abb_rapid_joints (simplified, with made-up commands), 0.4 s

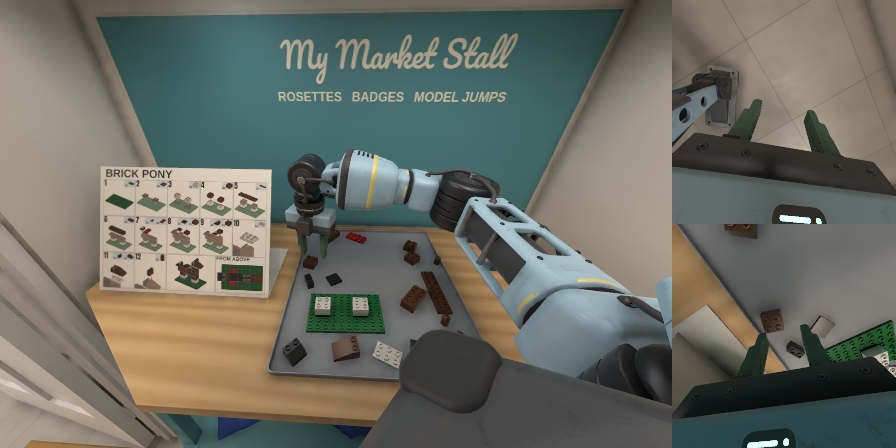R joints 123 53 -87 88 -88 96 -81, 563 -350 924, -1 -1 -100, -90 -44 1, 45. L joints 22 15 -69 26 -134 21 -156, -33 293 260, -32 0 -95, 1 100 0, 60. Torso joints 361. Base. Head -45 31. Camera 194 -64 1286, 61 -61 -52, -71 -71 0
T_ROB_R: MoveAbsJ [123.2,52.9,-87.4,87.9,-88.5,95.6,-81.0], v10, fine, tool0;
T_ROB_R: g_MoveTo 45.5;
T_ROB_L: MoveAbsJ [22.3,15.4,-68.9,25.9,-133.6,21.4,-155.8], v10, fine, tool0;
T_ROB_L: g_MoveTo 60.3;
Set_torso [361.4];
Set_base [0.0,0.0,0.0];
Set_head [-44.9,31.1];

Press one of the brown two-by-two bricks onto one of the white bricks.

T_ROB_R: MoveAbsJ [122.0,50.3,-87.7,82.8,-89.9,94.2,-81.6], v60, fine, tool0;
T_ROB_L: MoveAbsJ [22.3,15.4,-68.9,25.8,-133.5,21.4,-155.9], v10, fine, tool0;
Set_base [0.0,0.1,0.0];
